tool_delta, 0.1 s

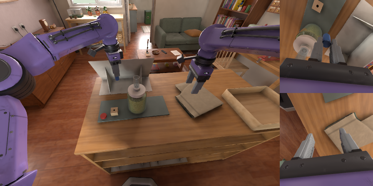R 250 338 377, 1 100 0, -1 0 100, 64. L -126 325 469, 0 100 0, -40 0 91, 21. Base. Head 2 46. Camera 1438, 0 72 70, 100 0 0

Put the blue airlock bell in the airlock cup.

R500500500 L471477447500500500479 B500500500 E500500
